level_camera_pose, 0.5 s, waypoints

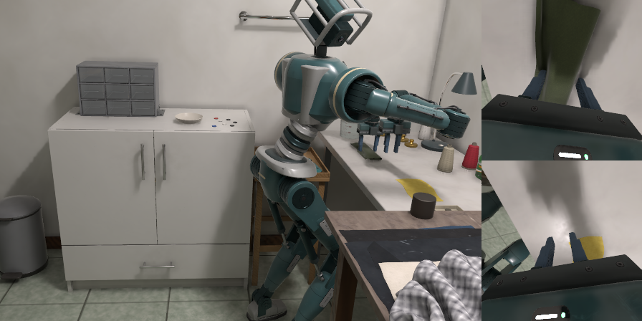R 622 553 1668, 1 100 0, 100 -1 7, 30. L 612 640 1933, 0 100 0, 100 0 7, 59. Base. Camera 1416, 1 35 94, 100 -4 0
R656638667501600500600499507030 L653660733500600500600500507059 B500500500

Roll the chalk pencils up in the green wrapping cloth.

L653660733502600499600498506051
